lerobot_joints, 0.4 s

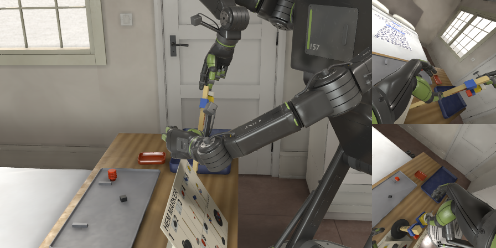R joints 121 42 -123 132 -85 93 26, 345 -220 356, 36 10 -93, -42 -87 -26, 54, tips 14 13 124, 24 81 125, 6 82 125, -10 40 66, -21 39 59. L joints 71 2 -112 37 11 59 144, 483 -130 269, -69 -68 -24, -70 72 -1, 54, tips 15 -13 124, 24 -81 125, 7 -81 125, -10 -40 66, -21 -39 59. Torso joints 425. Base. Camera 1097 785 712, -52 -78 -35, -82 56 -3
{"right_j1.pos": 121.2, "right_j2.pos": 41.8, "right_j3.pos": -122.5, "right_j4.pos": 132.4, "right_j5.pos": -84.5, "right_j6.pos": 92.8, "right_j7.pos": 25.6, "right_grip.pos": 56, "right_thumb_x.pos": 13.9, "right_thumb_y.pos": 12.7, "right_thumb_z.pos": 124.2, "right_index_x.pos": 24.1, "right_index_y.pos": 81.5, "right_index_z.pos": 125.4, "right_middle_x.pos": 6.4, "right_middle_y.pos": 81.6, "right_middle_z.pos": 125.2, "right_ring_x.pos": -9.9, "right_ring_y.pos": 39.9, "right_ring_z.pos": 65.8, "right_little_x.pos": -21.5, "right_little_y.pos": 38.6, "right_little_z.pos": 59.4, "left_j1.pos": 70.9, "left_j2.pos": 1.9, "left_j3.pos": -112.5, "left_j4.pos": 37.0, "left_j5.pos": 11.2, "left_j6.pos": 59.2, "left_j7.pos": 144.2, "left_grip.pos": 56, "left_thumb_x.pos": 15.0, "left_thumb_y.pos": -12.6, "left_thumb_z.pos": 124.4, "left_index_x.pos": 23.9, "left_index_y.pos": -81.5, "left_index_z.pos": 124.9, "left_middle_x.pos": 6.5, "left_middle_y.pos": -80.9, "left_middle_z.pos": 124.9, "left_ring_x.pos": -10.0, "left_ring_y.pos": -40.5, "left_ring_z.pos": 65.8, "left_little_x.pos": -21.0, "left_little_y.pos": -39.3, "left_little_z.pos": 59.2, "t1.pos": 425.1, "forward.pos": 0.0, "left.pos": 0.0, "turn_left.pos": 0.0}

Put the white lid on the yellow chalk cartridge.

{"right_j1.pos": 120.5, "right_j2.pos": 40.2, "right_j3.pos": -123.0, "right_j4.pos": 131.3, "right_j5.pos": -83.3, "right_j6.pos": 93.7, "right_j7.pos": 25.6, "right_grip.pos": 53, "right_thumb_x.pos": 11.2, "right_thumb_y.pos": 15.8, "right_thumb_z.pos": 125.0, "right_index_x.pos": 24.0, "right_index_y.pos": 80.9, "right_index_z.pos": 126.0, "right_middle_x.pos": 6.4, "right_middle_y.pos": 81.0, "right_middle_z.pos": 125.8, "right_ring_x.pos": -9.9, "right_ring_y.pos": 39.9, "right_ring_z.pos": 65.7, "right_little_x.pos": -21.3, "right_little_y.pos": 38.6, "right_little_z.pos": 59.5, "left_j1.pos": 71.2, "left_j2.pos": 2.4, "left_j3.pos": -112.4, "left_j4.pos": 38.2, "left_j5.pos": 11.2, "left_j6.pos": 58.6, "left_j7.pos": 144.0, "left_grip.pos": 56, "left_thumb_x.pos": 15.4, "left_thumb_y.pos": -13.3, "left_thumb_z.pos": 124.1, "left_index_x.pos": 23.4, "left_index_y.pos": -81.9, "left_index_z.pos": 125.1, "left_middle_x.pos": 6.5, "left_middle_y.pos": -81.2, "left_middle_z.pos": 124.8, "left_ring_x.pos": -10.1, "left_ring_y.pos": -40.3, "left_ring_z.pos": 65.5, "left_little_x.pos": -21.4, "left_little_y.pos": -39.4, "left_little_z.pos": 58.8, "t1.pos": 425.2, "forward.pos": 0.2, "left.pos": 0.1, "turn_left.pos": 0.0}
